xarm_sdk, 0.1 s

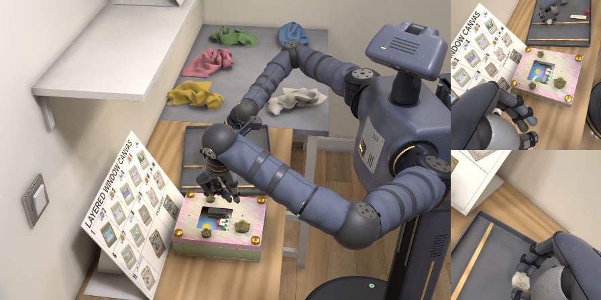R 518 -318 73, 1 0 -100, 96 -28 1, 20, tips 15 28 124, 23 63 125, 6 64 125, -10 43 56, -22 42 51. L 529 191 345, -36 14 -92, -45 84 30, 4, tips 15 -37 125, 24 -56 125, 6 -56 125, -10 -40 67, -22 -39 60. Base. Camera 664 1133 1165, -10 -80 -59, -99 14 -2
right.set_servo_cartesian([517.6, -317.9, 73.3, 179.7, -0.1, 73.5])
right.set_gripper_position(180)
right.move_thumb(15.2, 28.0, 124.1)
right.move_index(23.5, 62.5, 125.5)
right.move_middle(6.4, 64.1, 125.1)
right.move_ring(-10.1, 42.6, 56.1)
right.move_little(-22.0, 42.1, 50.8)
left.set_servo_cartesian([529.4, 191.4, 344.9, 161.8, -13.9, -147.5])
left.set_gripper_position(38)
left.move_thumb(15.3, -36.9, 124.8)
left.move_index(24.2, -56.3, 125.1)
left.move_middle(6.3, -56.0, 124.9)
left.move_ring(-9.8, -40.2, 66.6)
left.move_little(-21.6, -39.1, 59.8)
base.move(0.0, 0.0, 0.0)

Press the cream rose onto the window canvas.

right.set_servo_cartesian([510.8, -254.3, 86.1, 179.9, -0.1, 73.7])
right.set_gripper_position(50)
right.move_thumb(16.0, 38.0, 121.2)
right.move_index(22.9, 57.1, 123.3)
right.move_middle(6.3, 58.5, 123.2)
right.move_ring(-10.5, 42.1, 56.7)
right.move_little(-21.6, 42.1, 50.7)
left.set_servo_cartesian([529.2, 191.5, 345.2, 161.8, -13.9, -147.5])
left.set_gripper_position(37)
left.move_thumb(15.3, -37.1, 124.7)
left.move_index(24.0, -56.8, 125.5)
left.move_middle(6.3, -55.8, 125.1)
left.move_ring(-9.9, -40.2, 66.7)
left.move_little(-21.5, -39.1, 59.9)
